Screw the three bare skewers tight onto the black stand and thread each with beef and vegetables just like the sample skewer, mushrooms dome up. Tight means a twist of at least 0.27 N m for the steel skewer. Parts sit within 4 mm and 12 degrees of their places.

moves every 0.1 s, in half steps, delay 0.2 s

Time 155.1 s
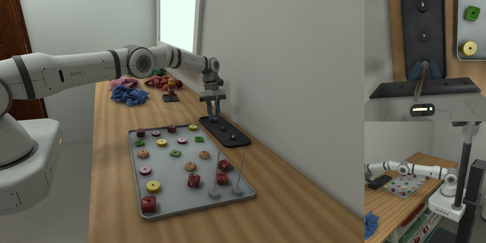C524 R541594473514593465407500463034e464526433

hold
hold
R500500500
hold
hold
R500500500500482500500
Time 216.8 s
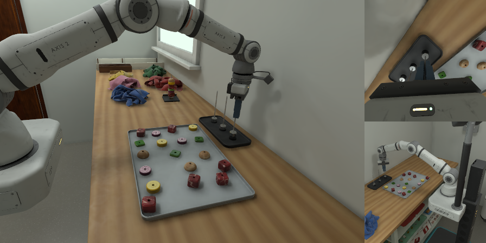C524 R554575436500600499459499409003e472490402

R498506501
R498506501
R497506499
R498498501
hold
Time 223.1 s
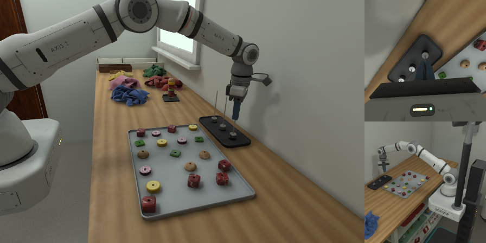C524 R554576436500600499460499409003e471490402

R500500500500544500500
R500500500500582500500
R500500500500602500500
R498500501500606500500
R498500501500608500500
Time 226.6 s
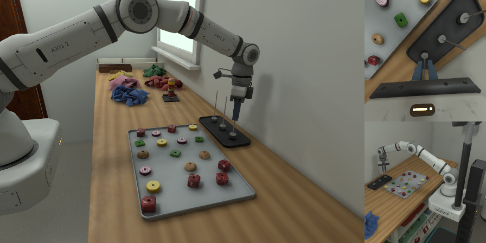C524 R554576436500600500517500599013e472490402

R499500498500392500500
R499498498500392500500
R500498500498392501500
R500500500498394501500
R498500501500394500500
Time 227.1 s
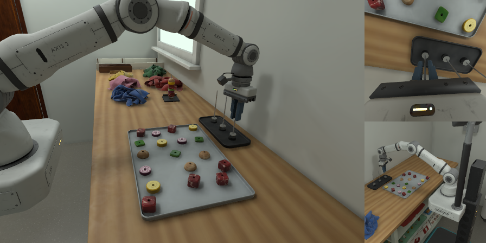C524 R554576436500600500429500570013e472490402

R498500501500392500500
R500498500500392500500
R500500500498392501500
R499500498498394501500
R500500500500394500500
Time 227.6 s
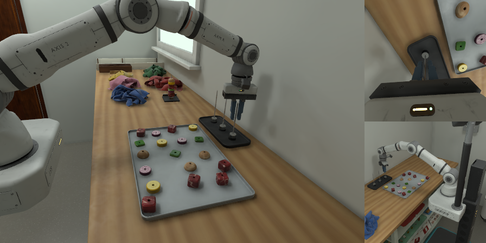C524 R554576437500600500402500481013e472491402

R500498500500392500500
R500498500500400500500
R500500500500436500500
R500500500500474500500
hold
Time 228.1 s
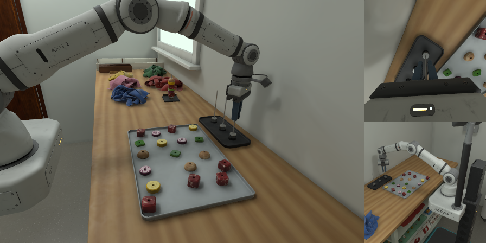C524 R554576436500600499455499411013e472491402

R497498499500500500487
hold
R500500500
hold
R501500502500508500500
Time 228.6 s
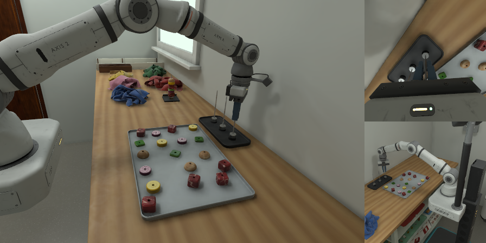C524 R554576436500600499460499408006e471490402

R501500502500544500500
R501500502500582500500
R501500502500604500500
R501500502500608500500
R501500502500608500500
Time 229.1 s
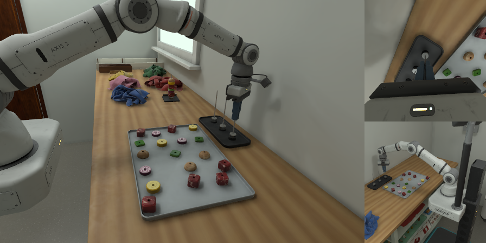C524 R554576436500600499428499430003e472490402

R501500502500608500500
R501500502502610499500
R500500500501610497500
R500500500499608498500
R500500500502608499500
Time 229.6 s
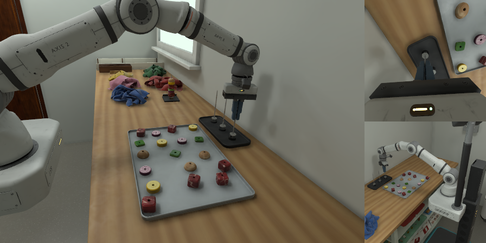C524 R554576436499600499402500520003e472491402

R500500500501608497500
R501500502499608498500
R499500503499606498500
R499500503499606498500
R499500503499608498500
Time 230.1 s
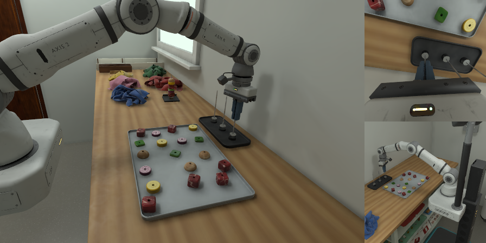C524 R554576436499600499461500592003e472491402

R499500503499608498500
R499500503499608498500
R499500503499608498500
R499500503499606498500
R499500503499600498510
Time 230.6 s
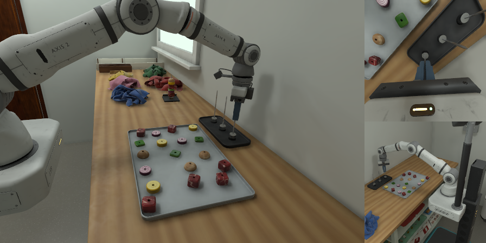C524 R554576436499600500553501585003e472491402

R499500503499564498500
R500500504499526498500
hold
hold
hold
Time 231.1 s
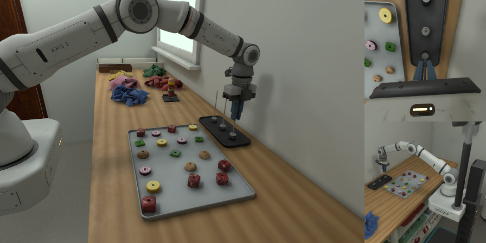C524 R554577436500600500591500542013e472490402

R499498498498456501500
R499500498498414501500
R499500498500394500500
R499500498500392500500
R500498500500392500500
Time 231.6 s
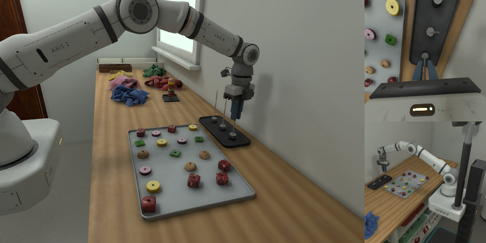C524 R554577436500600499568501573013e472490402

R500498500498392501500
R500500500498394501500
R500500500500394500500
R500500500501392502500
R500498500500392500500
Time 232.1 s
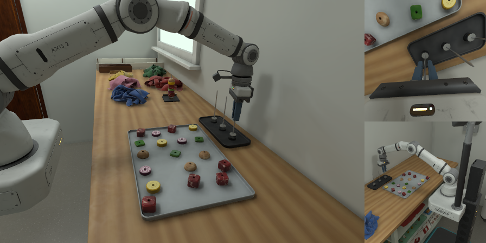C524 R554576436500600499488501599013e472490402

R500500500498394501500
R500500500498394501500
R500500500500392500500
R499500498500392500500
R497498499500392500500
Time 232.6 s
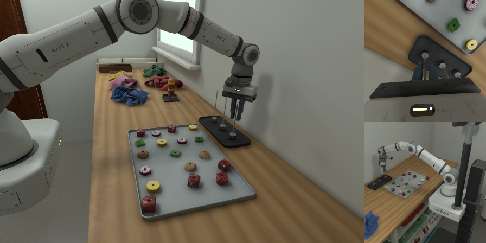C524 R554577436500600499408500538013e472491402

R498498501500392500500
R500500500500394500500
R500500500498394501500
R500500500498392501500
R500498500500400500500
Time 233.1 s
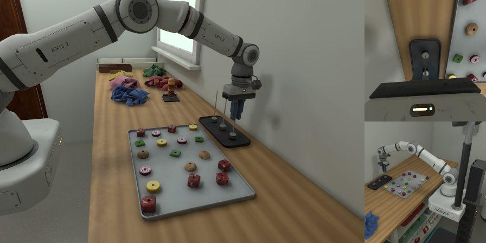C524 R554577436500600500411500454013e472490402

R499498498500436500500
R499498498500474500500
hold
R500500500500500500487
R500500500
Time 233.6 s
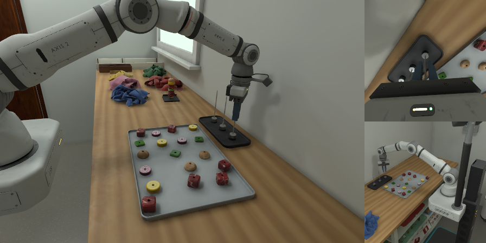C524 R554576436500600499460499408013e472490402

hold
hold
R501500502500508500500
R501500502500544500500
R501500502500582500500
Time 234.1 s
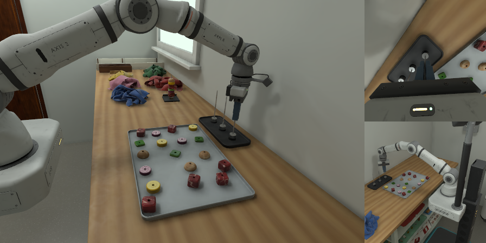C524 R554576436500600499460499408003e472490402

R501500502500604500500
R501500502500608500500
R501500502500608500500
R501500502500608500500
R501500502502610499500
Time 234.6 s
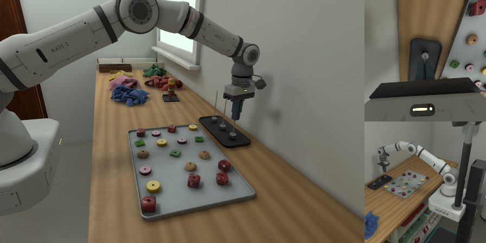C524 R554576436500600499407499462003e472491402

R501500502501610497500
R501500502499610498500
R501500502501608497500
R501500502501608497500
R501500502501608497500
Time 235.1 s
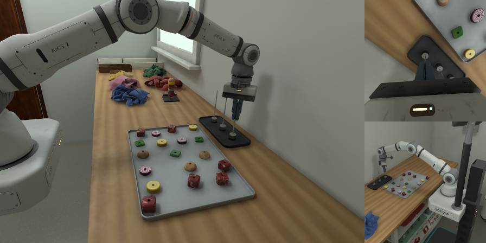C524 R554577436499600499417500555003e472491402

R501500502501608497500
R501500502499608498500
R501500502499606498500
R501500502499606498500
R501500502499608498500
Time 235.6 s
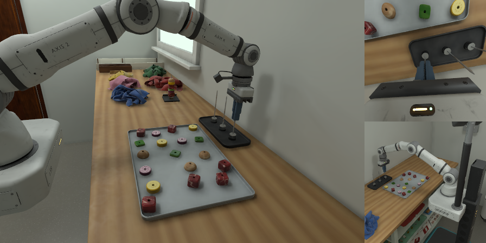C524 R554577436499600500498500600003e472491402

R501500502499608498500
R501500502499608498500
R501500502499600498510
R501500502499564498500
R501500502497526499500
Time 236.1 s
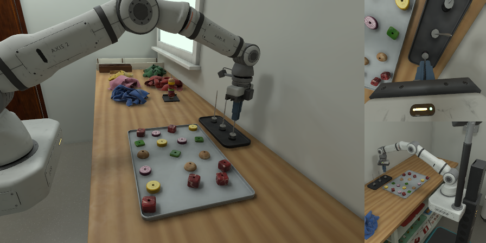C524 R554577436499600500581501559003e472491402

hold
hold
hold
R499498498500456500500
R499500498500414500500
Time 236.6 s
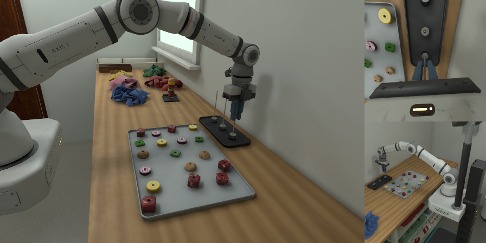C524 R554577436499600499591501542013e472491402

R499500498500396500500
R500500500500396500500
R500498500500396500500
R500498500500396500500
R500500500500394500500
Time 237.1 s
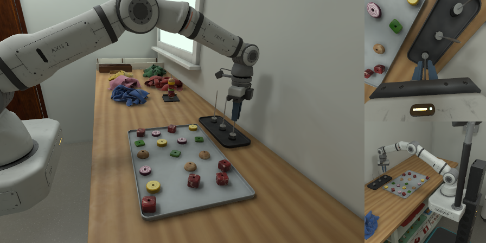C524 R554577436500600499537501593013e472490402

R500500500498394501500
R500500500498396501500
R500498500500396500500
R499500498500394500500
R499500498498394501500
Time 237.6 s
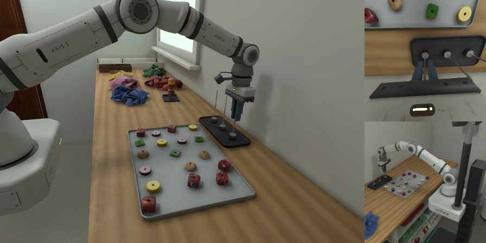C524 R554577436500600499447501585013e472491402

R498500501498394501500
R498498501500396500500
R500498500500396500500
R500498500500396500500
R500500500498394501500
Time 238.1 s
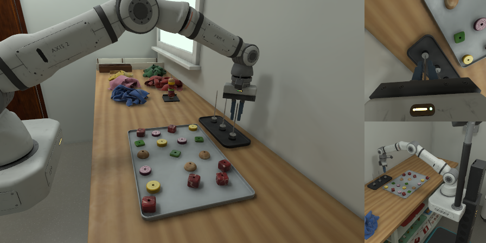C524 R554577436500600500400500506013e472490402

R500500500498394501500
R500500500500394500500
R500500500500402500500
R499500498500438500500
R500498500500476500500
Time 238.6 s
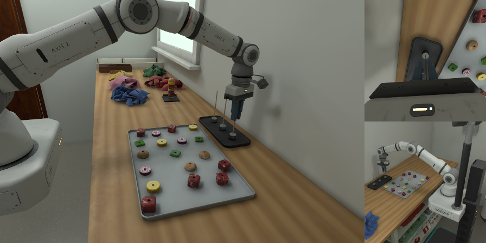C524 R554577436500600499437500422013e472491402

hold
R500500500500500500487
hold
hold
hold
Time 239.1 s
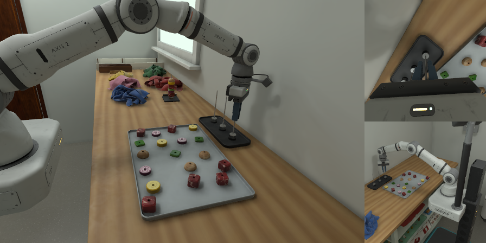C524 R554577436500600499453499412011e472491402

R501498502500508500500
R501498502500544500500
R501498502500582500500
R501498502500602500500
R501498502500608500500
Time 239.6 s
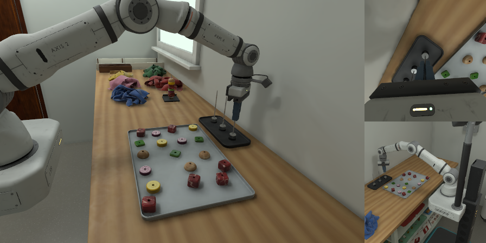C524 R554577436500600499442499418003e472491402

R501498502502610499500
R501498502502608499500
R501498502502608499500
R501498502501608497500
R501498502501610497500
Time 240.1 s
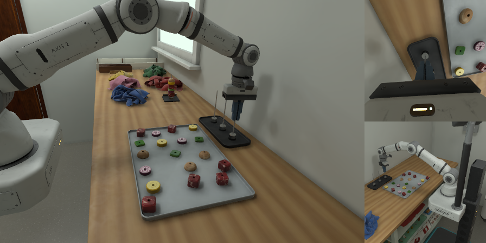C524 R554577436499600499400499508003e472491402

R501500502501608497500
R501498502501608497500
R501498502501608497500
R501498502501608497500
R501498502501608497500
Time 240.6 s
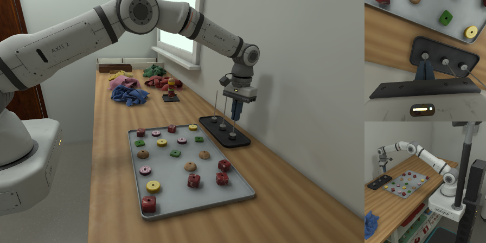C524 R554577436499600499450500587003e472491402

R501498502499608498500
R501498502499608498500
R501498502499608498500
R501498502499606498500
R501498502499606498500
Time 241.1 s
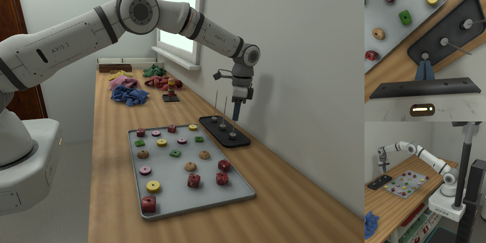C524 R554577436499600500534501594003e472491402

R500500500499600498510
R500500500499566498500
hold
hold
R500498500500500500500
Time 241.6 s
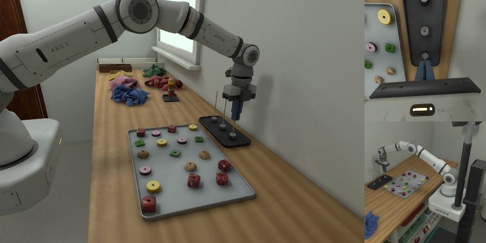C524 R554577436500600500594500535011e472490402

hold
hold
hold
R500500500512500504529
R498500501525500509500
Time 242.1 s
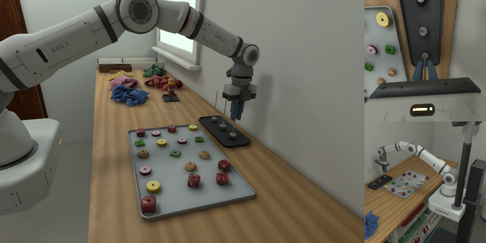C524 R554577436500600500594500535013e472491402

R499504498544500517500
R497508499553500519500
R500530500542500513500
R500552500520500507500
R499564503
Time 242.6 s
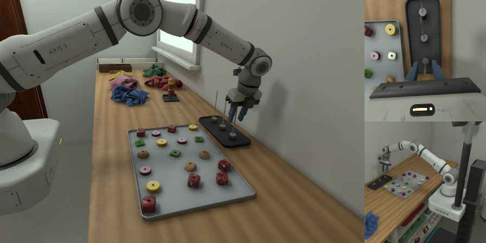C524 R554579436489594532594499534042e476493393

R500564500
R499550498
R497536499500500500460
R500516500500500500460
R500506500500500500460
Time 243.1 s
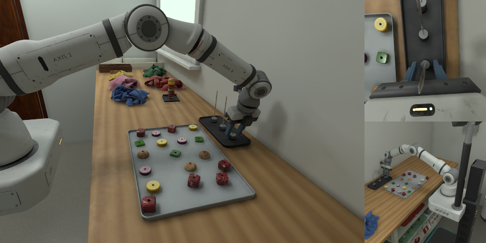C524 R553594437487593535594500535042e479500393

R500498500502500499466
hold
hold
R500498500499502498500
R500498500499514498500
R500498500500528500500
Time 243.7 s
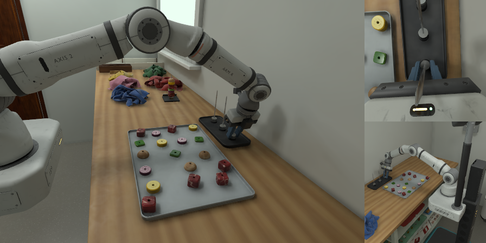C524 R553594437487593535594500534025e479500393

R500498500500538500500
R500498500500540500500
R500498500500538500500
R500498500500538500500
R500498500502538499500
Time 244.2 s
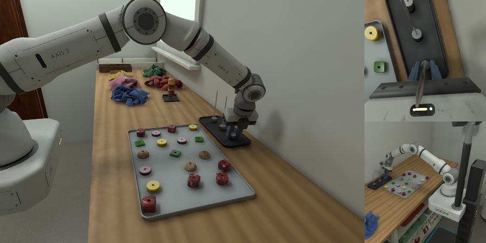C524 R554594437497593537600500508025e477494393

R500498500502538499500
R500498500500538500500
R498498501500536500500
R498498501500524500500
hold
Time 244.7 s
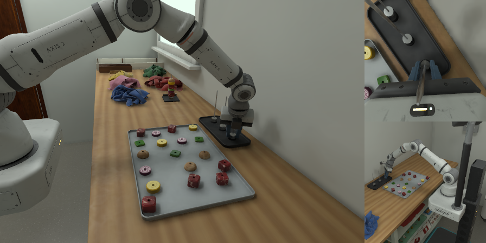C524 R554595437510593536597499475025e473488393

hold
R497498499500502500518
hold
hold
R500498500
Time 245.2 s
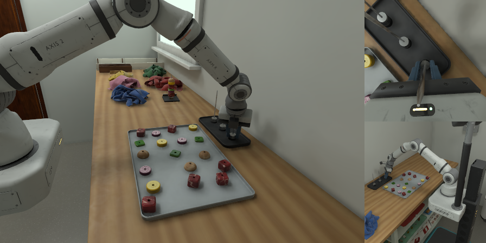C524 R554595437512593535595499468029e473487393

hold
hold
hold
R492492480
R483484457500492500500
